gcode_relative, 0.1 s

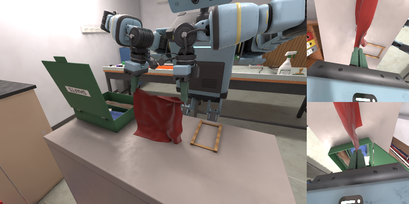R 482 -193 207, 9 -23 -97, 100 0 9, 2. L 480 34 202, 9 5 -99, -100 1 -9, 2. Base. Camera 943 169 420, -78 -45 -44, -48 88 -5

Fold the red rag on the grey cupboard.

T1 G91 G1 X-4.9 Y0.8 Z-3.6 A0.0 B0.0 C0.0 S0.3
T2 G91 G1 X-4.6 Y0.6 Z-3.5 A0.0 B0.0 C0.0 S0.0
